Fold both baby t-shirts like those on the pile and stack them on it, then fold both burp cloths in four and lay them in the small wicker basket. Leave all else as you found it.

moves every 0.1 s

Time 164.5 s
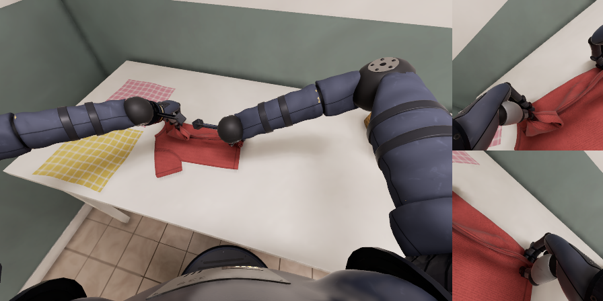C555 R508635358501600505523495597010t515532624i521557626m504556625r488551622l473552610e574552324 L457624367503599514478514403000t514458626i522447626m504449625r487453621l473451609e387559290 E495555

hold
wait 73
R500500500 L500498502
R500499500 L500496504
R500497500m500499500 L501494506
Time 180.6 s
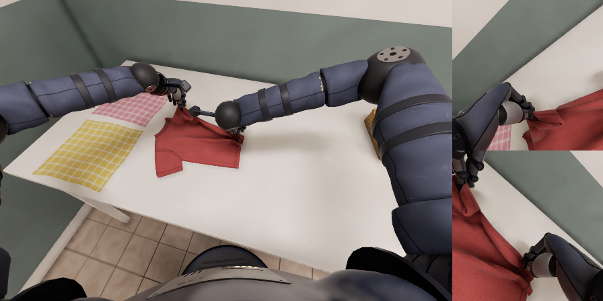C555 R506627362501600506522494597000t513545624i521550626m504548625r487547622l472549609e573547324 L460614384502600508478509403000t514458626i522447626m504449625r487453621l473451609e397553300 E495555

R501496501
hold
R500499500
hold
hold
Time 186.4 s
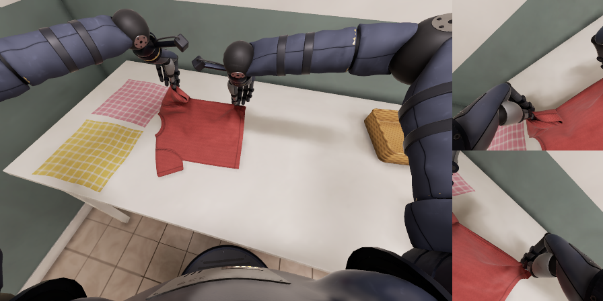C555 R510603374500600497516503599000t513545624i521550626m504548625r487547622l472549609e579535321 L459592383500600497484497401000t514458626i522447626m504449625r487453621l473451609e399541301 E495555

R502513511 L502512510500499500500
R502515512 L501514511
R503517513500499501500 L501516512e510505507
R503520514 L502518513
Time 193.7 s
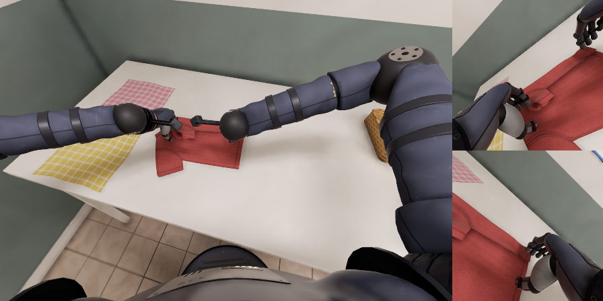C555 R508623356502599514515486598056t515512624i521582626m504582626r487583622l472585609e577547323 L453621353501600508485508401033t515477624i521430625m504429625r487429621l472427609e381555285 E495555

R497498475 L492499466498500500500e487497482
R497499476 L492500467498500501500e487497482
R497500478 L493501472e489497484
R497500481 L494503476498500500500e490499485
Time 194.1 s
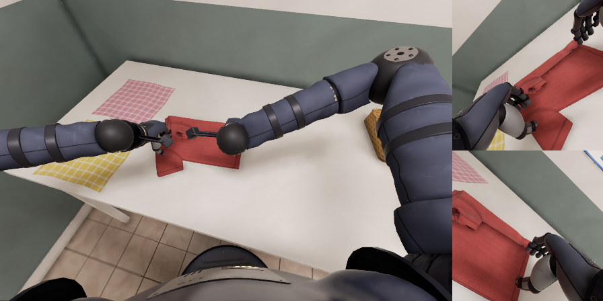C555 R506622345502599514515485598056t515512624i521582626m504582626r487583622l472585609e575547323 L450621339501600506485506401033t515477624i521430625m504429625r487429621l472427609e375554277 E495555

R498500483 L495505479
R498501484 L495509481
R498501486 L496511483499500500500
R498501488 L497511485
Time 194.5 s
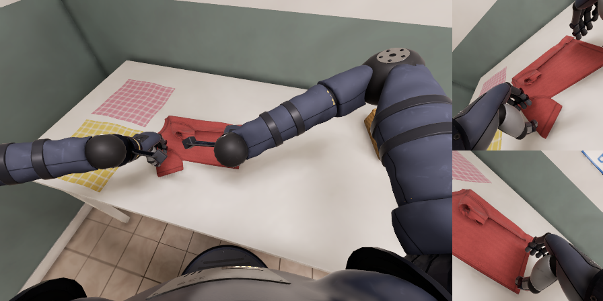C555 R505623338502599514515486598056t515512624i521582626m504582626r487583622l472585609e573548324 L448625330501600504485504401033t515477624i521430625m504429625r487429621l472427609e372556271 E495555

R499501490 L497511488
R499502491 L498511490
R499502493 L498509492499500500500
R499501494 L499507494
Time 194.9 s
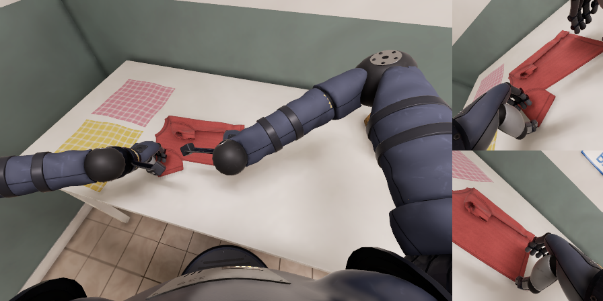C555 R505623334502599514515486598056t515512624i521582626m504582626r487583622l472585609e572549324 L447629325501600504485504401033t515477624i521430625m504429625r487429621l472427609e371558268 E495555

L499504496
hold
R500500500
L501500500
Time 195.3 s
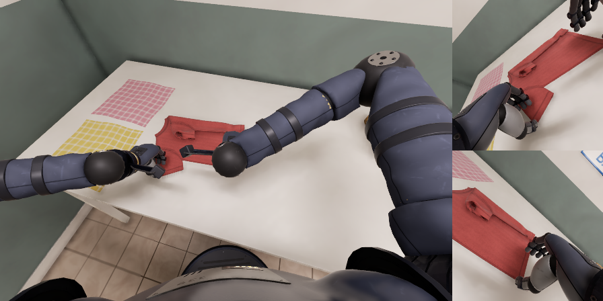C555 R505623333502599514515486598056t515512624i521582626m504582626r487583622l472585609e571549324 L446630324501600503485503401033t515477624i521430625m504429625r487429621l472427609e371559268 E495555

hold
L500501500
L500503500
L500505500
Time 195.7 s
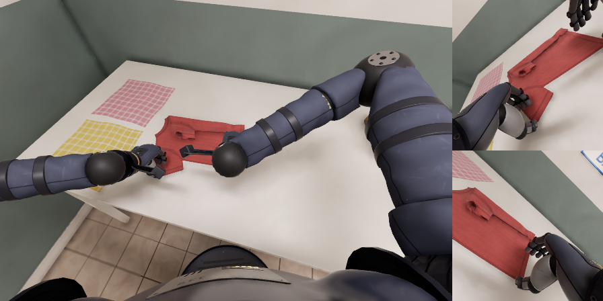C555 R505623333502599514515486598056t515512624i521582626m504582626r487583622l472585609e571549324 L447631325501600503485503401033t515477624i521430625m504429625r487429621l472427609e371559268 E495555

L500506500
L500507501
L499507501
L499506500
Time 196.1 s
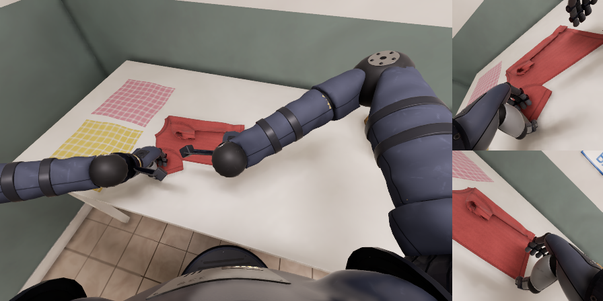C555 R505623333502599514515486598056t515512624i521582626m504582626r487583622l472585609e571549324 L446634325501600503485503401033t515477624i521430625m504429625r487429621l472427609e371561268 E495555

L500506500
L500505500
L500504500
hold
hold
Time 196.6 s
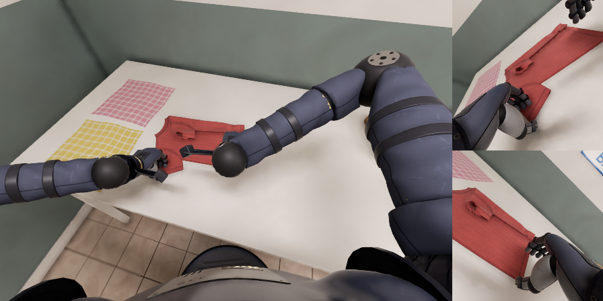C555 R505623333502599514515486598056t515512624i521582626m504582626r487583622l472585609e571549324 L446636325501600503485504401032t515477624i521430625m504429625r487429621l472427609e371562269 E495555

L500502501t500495500i500505500m500505500r500504500l500505500
L501502503
L501502504i500505500m500505500r500504500l500505500
L500502504t500495500i500505500m500505500r500504500l501505500
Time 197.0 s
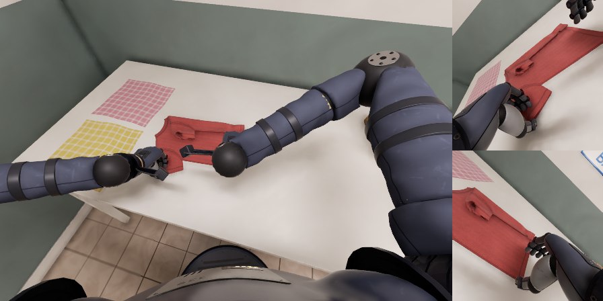C555 R505623333502599514515486598056t515512624i521582626m504582626r487583622l472585609e571549324 L447636326501600503485503401025t515474624i521435625m504435625r487433621l472432609e372562269 E495555

L500502503t500495500i500505500m500505500r500504500l501505500
L500502503t500495500i500505500m500505500r500504500l500505500
L500503504t500494500i500505500m500505500r500504500l500505500
L500503504t500494500i500505500m500505500r500504500l500505500
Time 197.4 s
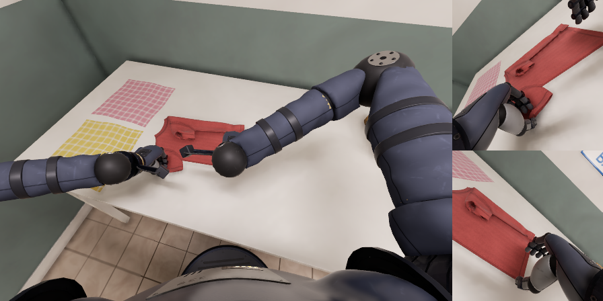C555 R505623333502599514515486598056t515512624i521582626m504582626r487583622l472585609e571549324 L447636327501600503485503401016t515472625i521441626m504441625r487438621l472439609e372562270 E495555

L500503503t500493499i500505500m500505500r500504500l500505500
L500503504t500491499i500506500m500505500r500504500l500505500
L500503504t500492499i500506500m500505500r500504500l500505500
L500503503t500494500i500505500m500505500r500505500l500505500
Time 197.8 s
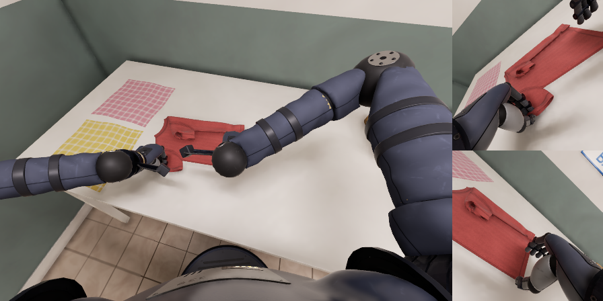C555 R505623333502599514515486598056t515512624i521582626m504582626r487583622l472585609e571549324 L447636329501600503485504401002t515464625i521448626m504448625r487444621l472445609e373562271 E495555

Lt500494500i500505499m500505500r500505500l500505500e501497503
Lt500493499m500505500r500505500l500506500
Lt500491499r500505500
Lt501488497i499505498m500502499r500506500
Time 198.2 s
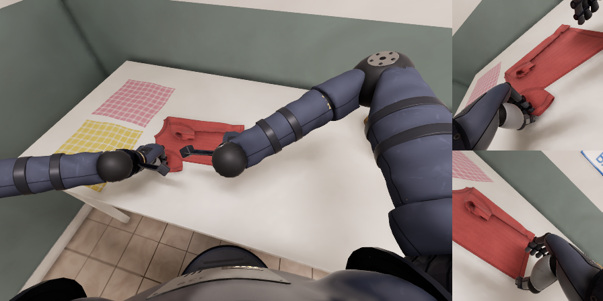C555 R505624333502599514515486598056t515512624i521582626m504582626r487583622l472585609e571549324 L447636329501600504485504401000t515464626i521450626m504451626r487450622l472451609e373561272 E495555

Lt502475491i498512495m500505497r500504500
Lt504464483i498519491m501509495
Lt505462480i498521490m501510494
hold
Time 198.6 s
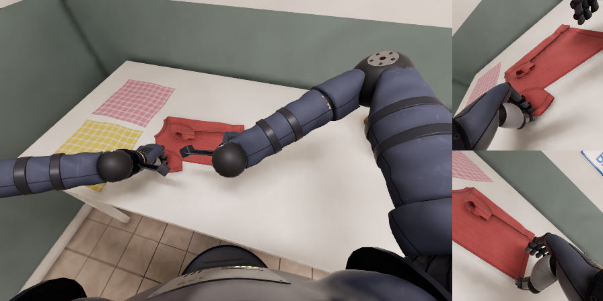C555 R505624333502599514515486598056t515512624i521582626m504582626r487583622l472585609e571549324 L447636329501600504485504401000t514462625i521449626m503451625r487453622l472452609e373561272 E495555

L499503500
Lt505463481
hold
L500502500
L500498501499500501500
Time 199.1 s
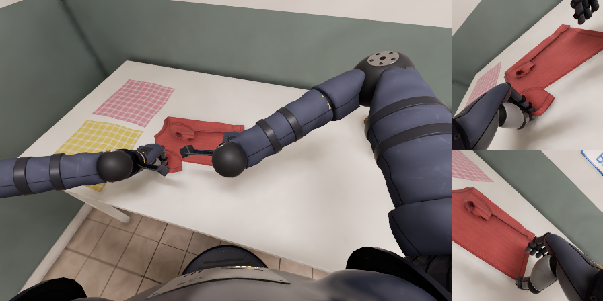C555 R505623333502599514515486598056t515512624i521582626m504582626r487583622l472585609e571549324 L447636329501600503485503401000t514460625i522449626m502451625r487453622l472452609e373561272 E495555

L500494502
L501489503498500500500
L501485503497500500500
L501483505497500501500
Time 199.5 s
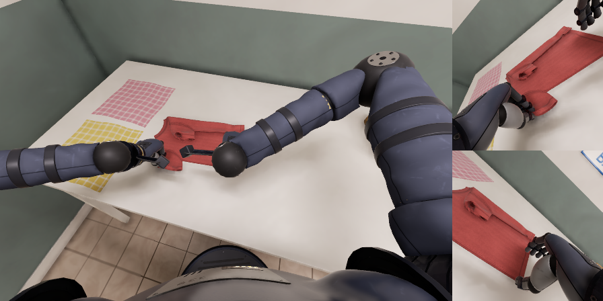C555 R505623333502599514515486598056t515512624i521582626m504582626r487583622l472585609e571549324 L447631330500600500485500401000t514459625i522449626m502451625r487453622l472452609e373558272 E495555

L501482507497501501500
L501481510497500500500
L502481511497500500500
L502481513497500501500
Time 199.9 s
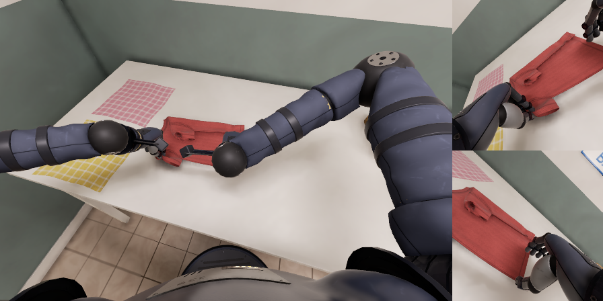C555 R505624333502599514515486598056t515512624i521582626m504582626r487583622l472585609e571549324 L448622334499600495485495401000t514459625i522449626m502451625r487453622l472452609e374554275 E495555

L503481516497500501500
L503482519497500500500
L504484520497500500500e510487513
L504485519497500501500
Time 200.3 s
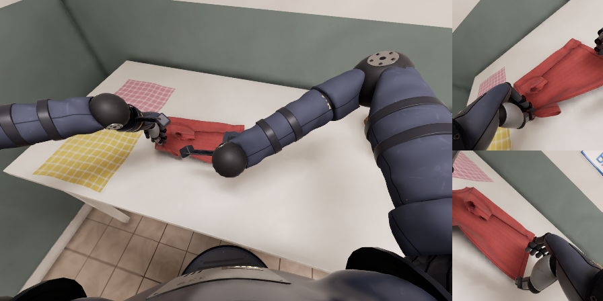C555 R505624333502599514515486598056t515512624i521582626m504582626r487583622l472585609e571549324 L449615342499600490485490402000t514459625i522449626m502451625r487453622l472452609e378549280 E495555

L504487519497500501500
L503490519497500500500
L503492518497500500500
L503493516497500501500
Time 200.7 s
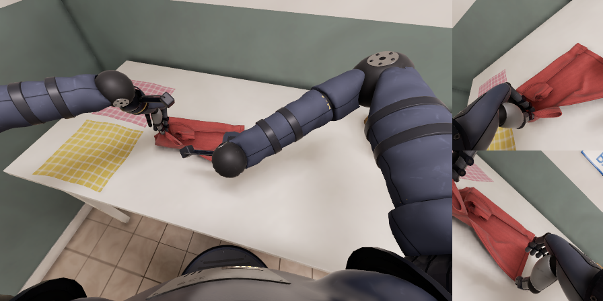C555 R505624333502599514515486598056t515512624i521582626m504582626r487583622l472585609e571549324 L451611350498599485485485402000t514459625i522449626m502451625r487453622l472452609e382546286 E495555

L503494514498500501500
L502496512499500500500
L501497510499500500500
hold
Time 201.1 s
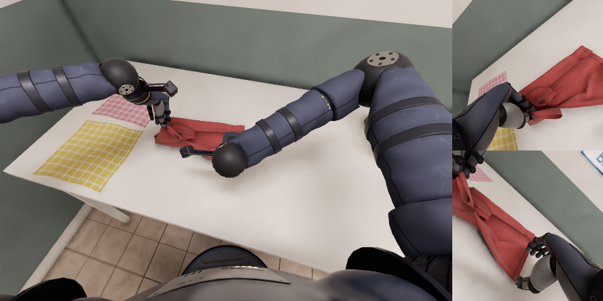C555 R505624333502599514515486598056t515512624i521582626m504582626r487583622l472585609e571549324 L451609355497599483485483403000t514459625i522449626m502451625r487453622l472452609e385545290 E495555

hold
L500500500
hold
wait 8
R497501499
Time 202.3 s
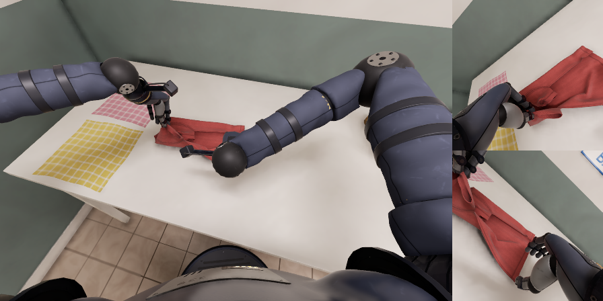C555 R505624333502599514515486598056t515512624i521582626m504582626r487583622l472585609e571549324 L451609355497599483485483403000t514459625i522449626m502451625r487453622l472452609e386545290 E495555

R494502499
R492503499501500500500
R492503499
R491504498501500500500
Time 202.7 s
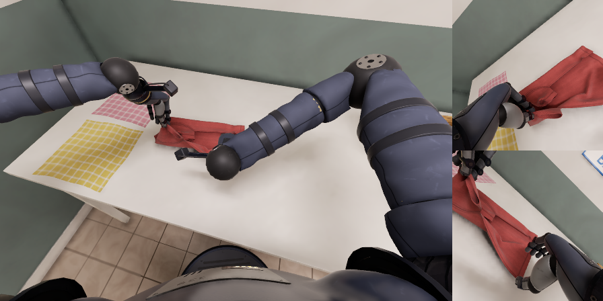C555 R501625333502599515515485598056t515512624i521582626m504582626r487583622l472585609e567551325 L451609355497599483485483403000t514459625i522449626m502451625r487453622l472452609e386545290 E495555

R490504499501500500500
R489505500502500500500
R488505500
R488505500502500500500
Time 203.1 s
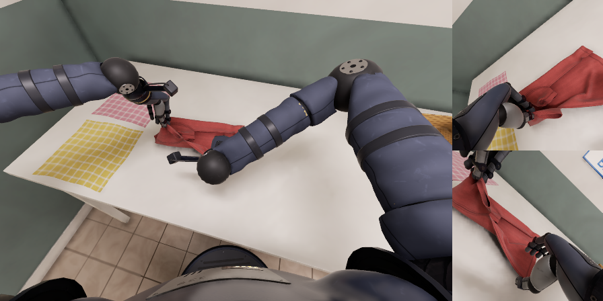C555 R496627333502598517515483597056t515512624i521582626m504582626r487583622l472585609e562553325 L451609355497599483485483403000t514459625i522449626m502451625r487453622l472452609e386545290 E495555

R488505501502500500500
R487507502502500500500
R487508504503500499500
R487508508503500499500
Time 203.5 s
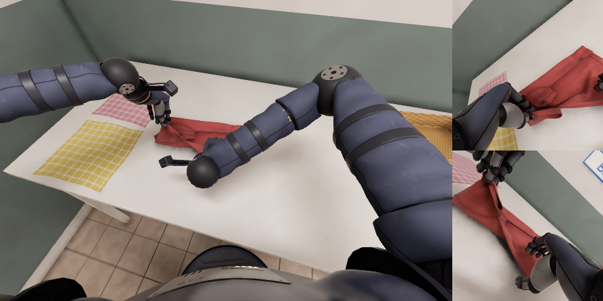C555 R490630335504598521515479597056t515512624i521582626m504582626r487583622l472585609e555556325 L451609355497599483485483403000t514459625i522449626m502451625r487453622l472452609e386545290 E495555

R488508510503500500500
R492506511
R496504512501500500500
R500503514
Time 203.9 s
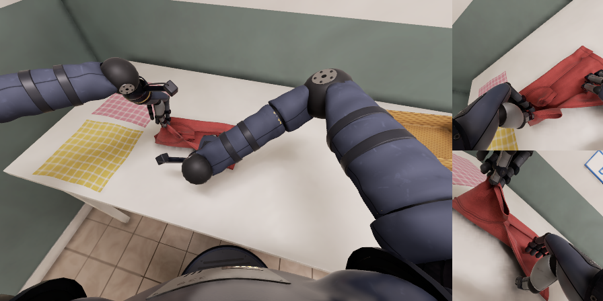C555 R487633340504597523515476596056t515512624i521582626m504582626r487583622l472585609e551557325 L451609355497599483485483403000t514459625i522449626m502451625r487453622l472452609e386545290 E495555

R502502515
R503500513
R504500509
R507500505
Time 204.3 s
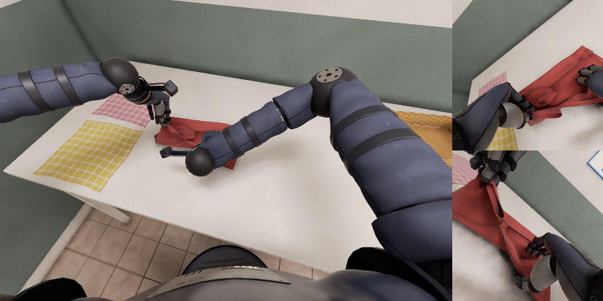C555 R489634345504597523515476596056t515512624i521582626m504582626r487583622l472585609e553557325 L451609355497599483485483403000t514459625i522449626m502451625r487453622l472452609e386545290 E495555

R509500501
R512499498
R514499497
R514500498
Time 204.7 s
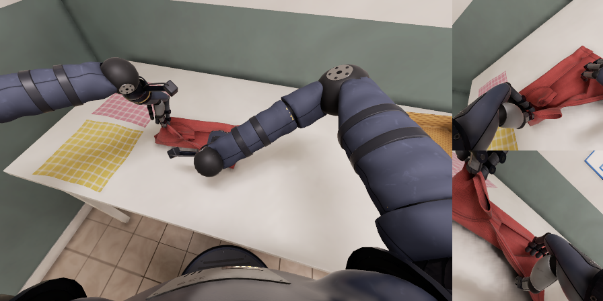C555 R494633344503597524515476596056t515512624i521582626m504582626r487583622l472585609e558556325 L451609355497599483485483403000t514459625i522449626m502451625r487453622l472452609e386545290 E495555

R513500498
R511500497
R511500497
R510500497
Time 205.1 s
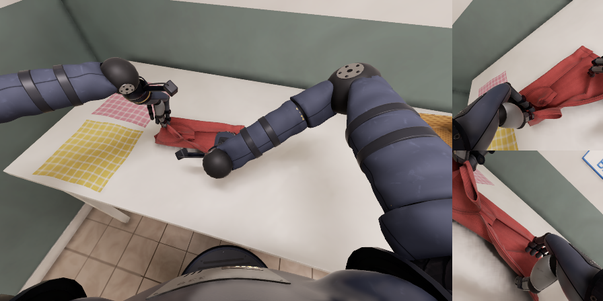C555 R499633343503597524515476596056t515512624i521582626m504582626r487583622l472585609e562555325 L451609355497599483485483403000t514459625i522449626m502451625r487453622l472452609e386545290 E495555

R509500497
R508500498
R507500498
R506500498
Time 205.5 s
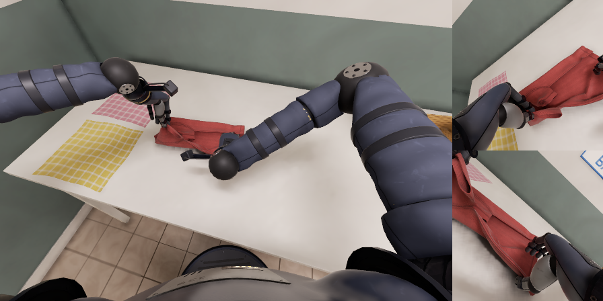C555 R503633342504597524515476596056t515512624i521582626m504582626r487583622l472585609e565554325 L451609355497599483485483403000t514459625i522449626m502451625r487453622l472452609e386545290 E495555

R505500498
R503500499
hold
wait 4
R500500499t500505500i500496500m500495500r500496500l500496500
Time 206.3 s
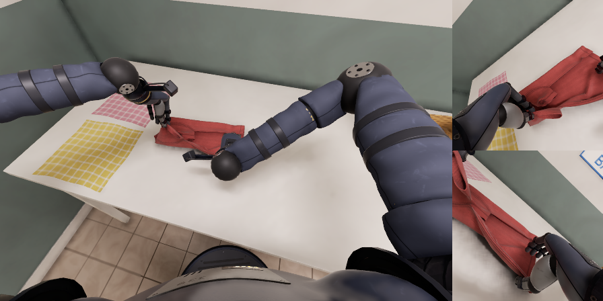C555 R504633342504597524515476596055t515512624i521582626m504582626r487583622l472584609e566554325 L451609355497599483485483403000t514459625i522449626m502451625r487453622l472452609e386545290 E495555

R500500498t500506500r500495500
R500501497499500500500i500495500m500495500r500495500l500496500
R500501497498500500500t500504500i500495500m500494500r500495500l500496500
R500501498t500504500i500494500m500494500r500495500l500496500
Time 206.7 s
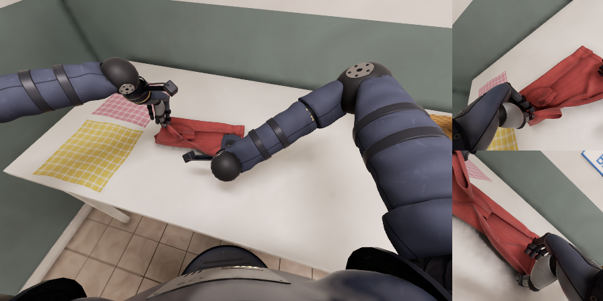C555 R504634341504598522515478596042t515518625i521576626m504574626r487576622l472578609e566554325 L451609355497599483485483403000t514459625i522449626m502451625r487453622l472452609e386545290 E495555

R499500498499500501500i500494500m500494500r500494500l500496500
R499501498498500501500t500504500i500494500m500494500r500494500l500496500
R500501498t499504500i500494500m500494500r500494500l500496500
R500500498499500500500t499504500i500494500m500494500r500494500l500495500
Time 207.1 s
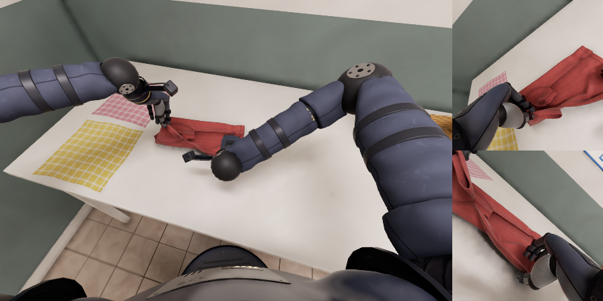C555 R503634340503598520515480597030t515523625i521568626m504567626r487569622l472573609e567554325 L451609355497599483485483403000t514459625i522449626m502451625r487453622l472452609e386545290 E495555

R500500497499500500500t500505500i500494500m500494500r500494500l500495500
R500501497499500500500t500505500i500494500m500494500r500494500l500495500
R500501498498500500500t500505500i500494500m500494500r500494500l500495500
R500501498t500505500i500493500m500494500r500494500l500494500
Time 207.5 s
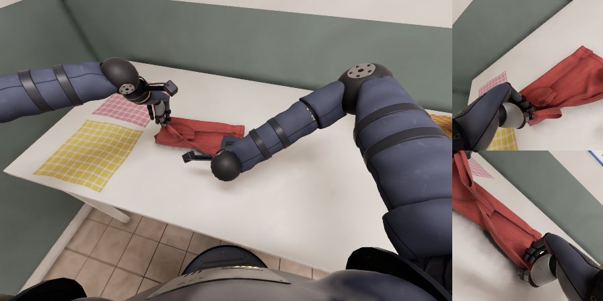C555 R503634339503598518515482597017t515528625i521560626m504559626r487561622l472567609e567555325 L451609355497599483485483403000t514459625i522449626m502451625r487453622l472452609e386545290 E495555

R500500498499500500500t500505500i500493500m500494500r500494500l500494500
R500501497499500500500t500505500i500493500m500494500r500494500l501494500
R500501497498500500500t500506499i500493499m500494499r500494500l501494500
R500501497t500506500i500493499m500494500r500494500l500494500
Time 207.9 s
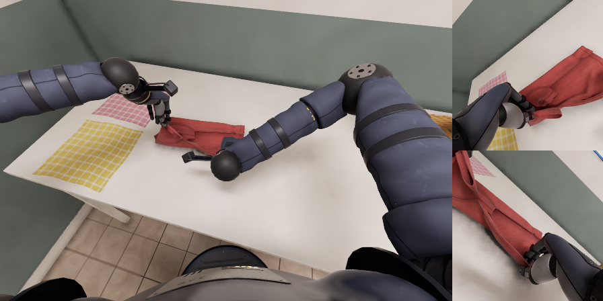C555 R503635338503599516515484598002t515535624i521552626m504552625r487554622l473559610e567555325 L451609355497599483485483403000t514459625i522449626m502451625r487453622l472452609e386545290 E495555

R500500498499500501500t500505500i500494499m500494500r500494499l500494500
R500500498499500501500t500504500r500494499l500494500
R500501498499500500500t500507500l500494500
Rt500504499i500498499l500494500
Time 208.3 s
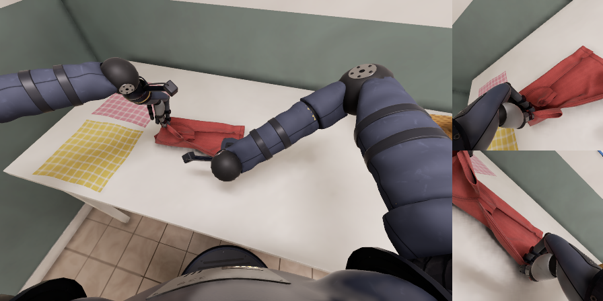C555 R503635337502599514515486598000t515536626i521549625m504548626r487547621l472552610e568555325 L451609355497599483485483403000t514459625i522449626m502451625r487453622l472452609e386545290 E495555

Rt501517494i499491496m501495497
Rt503529487i498484493m501492495
Rt505538481i497481490m501490494
hold
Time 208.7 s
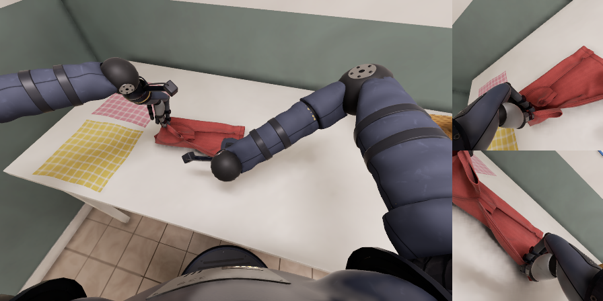C555 R503635337502599514515486598000t515538625i522549625m506547626r487547621l472549610e568555325 L451609355497599483485483403000t514459625i522449626m502451625r487453622l472452609e386545290 E495555

hold
Ri496480490
hold
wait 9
R500498500498500500500 L501501503499500500500
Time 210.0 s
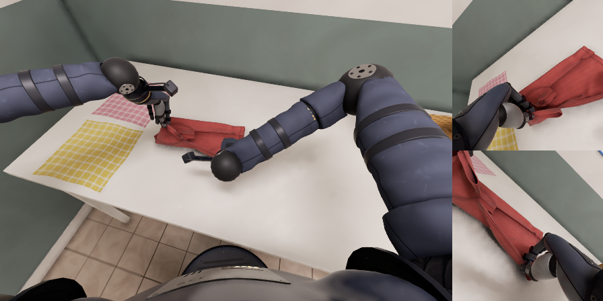C555 R503635337502599514515486598000t516538625i522549625m508548626r487547621l472548610e568555325 L451609356497599483485483403000t514459625i522449626m502451625r487453622l472452609e386545290 E495555

R501495501496500501500 L501502506498500500500
R502493504495500501500 L502503509498500500500
R501493505494500501500 L503503511498500500500
R502493506493500501500 L503504513497500501500e511498510
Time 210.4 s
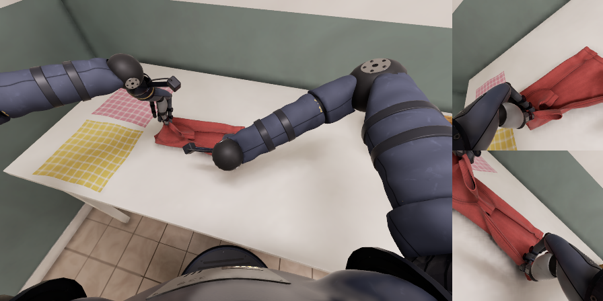C555 R504632338501600505515495599000t516538625i522549625m508548626r487547621l472548610e571552324 L452610360497598479485479403000t514459625i522449626m502451625r487453622l472452609e389546293 E495555

R502492507492500501500 L502505515497500501500
R502493508492500501500 L503506515498500500500
R502494509492500501500 L503507515498500500500
R502496510491500501500 L502507515498500501500
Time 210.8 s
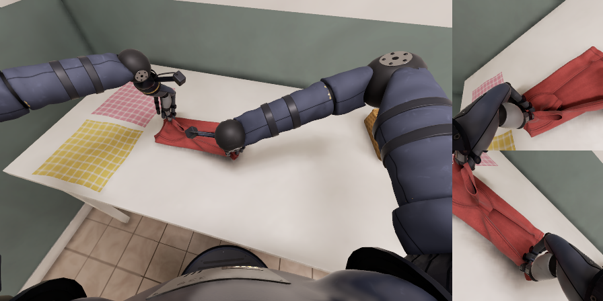C555 R504629341499600493515507599000t516538625i522549625m508548626r487547621l472548610e575549323 L453613366496597475485475404000t514459625i522449626m502451625r487453622l472452609e394546298 E495555

R502497511492500502500 L502508513497500501500
R502498511493500502500 L503508512
R502498510494500501500 L503507510499500500500
R501498508495500501500 L501506507499500500500
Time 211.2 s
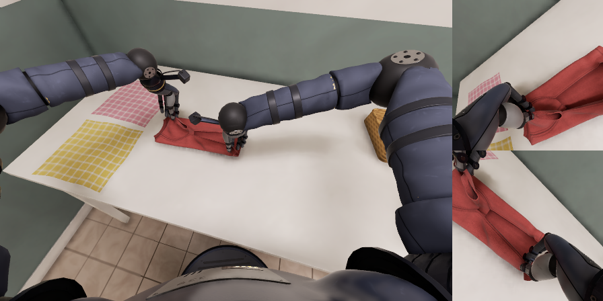C555 R505628345497598482515518597000t516538625i522549625m508548626r487547621l472548610e578548322 L454616371496596472485472405000t514459625i522449626m502451625r487453622l472452609e399549302 E495555

R501499506496500501500 L500505506499500500500
hold
R500500501 Lm503510495
hold
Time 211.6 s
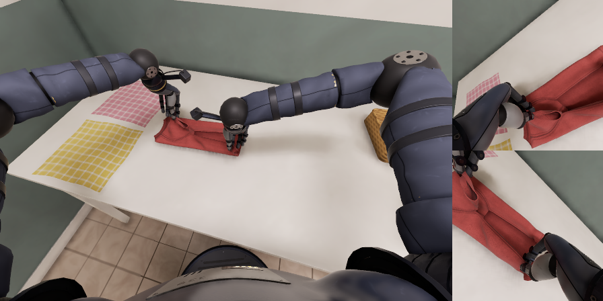C555 R505628347496598480515521597000t516538625i522549625m508548626r487547621l472548610e579548322 L454617372496596471485471405000t514459625i522449626m502451625r487453622l472452609e401550303 E495555

hold
L500500500
hold
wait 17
R501500501499499500500 L501502503499500500500
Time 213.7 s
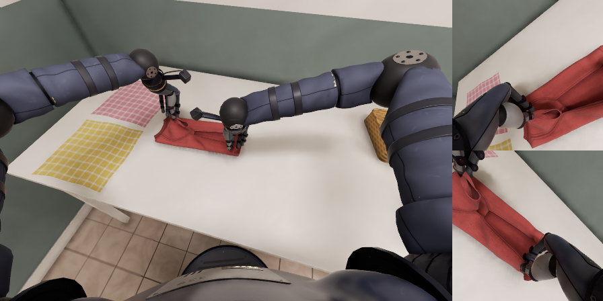C555 R505628347497598480515521597000t516538625i522549625m508548626r487547621l472548610e579548322 L454617373496596471485471405000t514459625i522449626m502451625r487453622l472452609e401550303 E495555

R501500503498499500500 L501504505498500500500
R501501505497500500500 L502506507498500501500
R501502506496500501500 L502509508498500501500
R501502507495500501500 L502511508497500500500
